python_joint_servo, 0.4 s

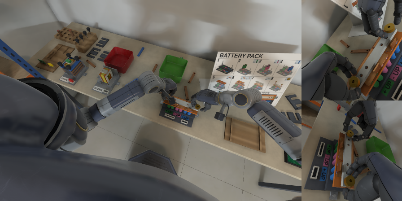R joints 53 60 -101 93 76 -49 -29, 450 -95 948, -1 -1 -100, 38 93 -1, 30, tips 15 24 124, 23 69 125, 6 69 125, -10 41 66, -21 39 59. L joints 54 28 -88 104 20 -67 15, 454 70 949, 0 -1 -100, -89 46 -1, 30, tips 16 -24 124, 24 -69 125, 6 -69 125, -10 -40 66, -21 -39 60. Torso joints 716. Base. Head 22 62. Camera 94 24 1558, 43 17 -88, 37 -93 0
right.servo_j([0.917, 1.048, -1.765, 1.624, 1.334, -0.855, -0.514])
right.gripper.move(0.030)
right.move_thumb(0.015, 0.024, 0.124)
right.move_index(0.023, 0.069, 0.125)
right.move_middle(0.006, 0.069, 0.125)
right.move_ring(-0.010, 0.041, 0.066)
right.move_little(-0.021, 0.039, 0.059)
left.servo_j([0.936, 0.482, -1.534, 1.813, 0.343, -1.166, 0.256])
left.gripper.move(0.030)
left.move_thumb(0.016, -0.024, 0.124)
left.move_index(0.024, -0.069, 0.125)
left.move_middle(0.006, -0.069, 0.125)
left.move_ring(-0.010, -0.040, 0.066)
left.move_little(-0.021, -0.039, 0.060)
torso.move(0.716)
base.move(0.000, 0.000, 0.000)
head.move(0.380, 1.082)

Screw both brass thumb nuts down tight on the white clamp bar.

right.servo_j([0.675, 1.098, -1.620, 1.288, 1.769, -1.237, -1.400])
right.gripper.move(0.027)
right.move_thumb(0.015, 0.027, 0.124)
right.move_index(0.023, 0.067, 0.125)
right.move_middle(0.006, 0.066, 0.125)
left.servo_j([0.517, 0.368, -1.292, 1.770, -0.199, -1.536, 1.028])
left.gripper.move(0.027)
left.move_thumb(0.015, -0.027, 0.124)
left.move_index(0.024, -0.066, 0.125)
left.move_middle(0.006, -0.066, 0.125)
left.move_little(-0.021, -0.039, 0.059)
head.move(0.381, 1.082)
